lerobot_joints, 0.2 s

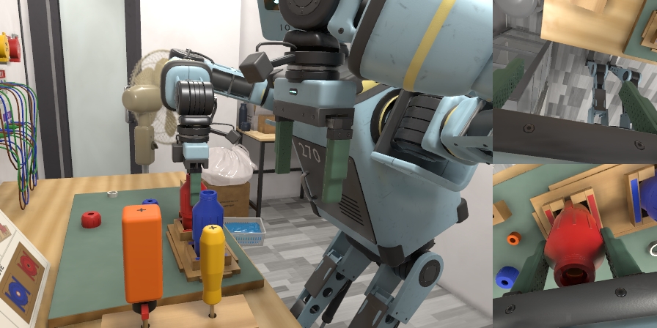R joints 130 16 -102 106 -78 78 94, 421 -14 117, 0 0 -100, 11 99 0, 57. L joints 137 71 -82 124 -67 109 -123, 360 332 257, -1 0 -100, 0 -100 0, 110. Torso joints 420. Base. Camera 593 705 383, -37 -90 -25, -93 37 5
{"right_j1.pos": 130.3, "right_j2.pos": 15.8, "right_j3.pos": -102.5, "right_j4.pos": 106.1, "right_j5.pos": -78.1, "right_j6.pos": 78.3, "right_j7.pos": 94.0, "right_grip.pos": 52, "left_j1.pos": 136.8, "left_j2.pos": 71.4, "left_j3.pos": -82.4, "left_j4.pos": 124.3, "left_j5.pos": -67.1, "left_j6.pos": 109.3, "left_j7.pos": -122.8, "left_grip.pos": 100, "t1.pos": 419.6, "forward.pos": 0.0, "left.pos": 0.0, "turn_left.pos": 0.0}

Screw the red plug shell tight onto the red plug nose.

{"right_j1.pos": 131.4, "right_j2.pos": 15.3, "right_j3.pos": -104.6, "right_j4.pos": 106.1, "right_j5.pos": -77.3, "right_j6.pos": 76.2, "right_j7.pos": 120.8, "right_grip.pos": 48, "left_j1.pos": 136.5, "left_j2.pos": 71.4, "left_j3.pos": -82.6, "left_j4.pos": 124.3, "left_j5.pos": -67.3, "left_j6.pos": 109.0, "left_j7.pos": -122.9, "left_grip.pos": 100, "t1.pos": 420.9, "forward.pos": 0.0, "left.pos": 0.0, "turn_left.pos": 0.0}
